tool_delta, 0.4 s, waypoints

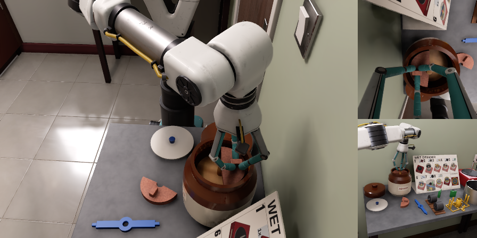R 119 523 370, 12 99 4, -84 8 54, 13, tips 0 -12 198, 9 4 198, -15 8 200. Camera 703, -1 72 70, 100 2 0

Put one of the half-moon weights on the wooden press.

R501502514500500500501t500499500i501500500m499501500
